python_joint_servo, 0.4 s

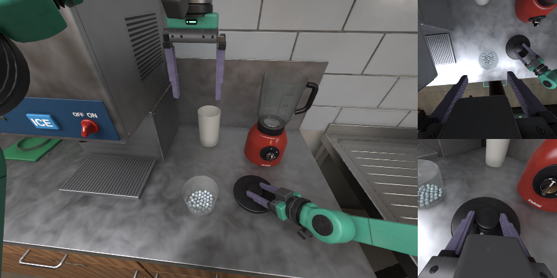R joints -67 114 23 116 -62 -16 146, 472 -123 942, 67 52 -53, 61 -79 0, 51. L joints 146 6 -121 58 147 -105 44, 471 67 1287, 0 0 -100, 0 -100 0, 80. Torso joints 799. Camera 138 7 1441, 76 8 -65, 10 -99 0
right.servo_j([-1.171, 1.989, 0.409, 2.023, -1.080, -0.279, 2.550])
right.gripper.move(0.051)
left.servo_j([2.545, 0.110, -2.109, 1.016, 2.563, -1.828, 0.762])
left.gripper.move(0.080)
torso.move(0.799)

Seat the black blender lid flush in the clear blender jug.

right.servo_j([-0.944, 1.958, 0.265, 2.116, -0.938, -0.231, 2.435])
right.gripper.move(0.041)
left.servo_j([2.548, 0.112, -2.109, 1.020, 2.564, -1.827, 0.763])
